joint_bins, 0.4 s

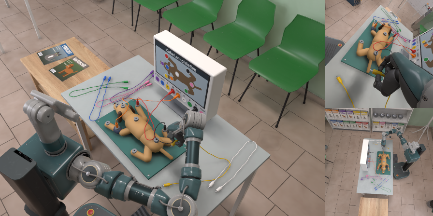R joints 117 86 -97 109 -62 89 141, 393 -325 189, -10 -14 -99, 38 91 -16, 1, tips 18 35 106, 18 57 108, 6 44 63, -11 42 56, -22 42 51. Torso joints 576. Base. Camera -258 -639 1209, 58 34 -74, 51 -86 0

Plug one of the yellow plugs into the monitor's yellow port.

125 103 131 116 116 140 86 0 128 128 128 128 128 128 128 128 128 128 128 128 128 128 128 128 128 128 128
